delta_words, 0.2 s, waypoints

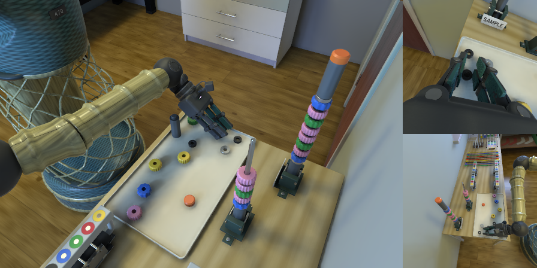R 50 627 569, 67 64 -38, -49 0 -87, 24. Camera 663, -1 75 66, 100 2 0

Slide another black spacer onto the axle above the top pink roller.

R up 2 close 6
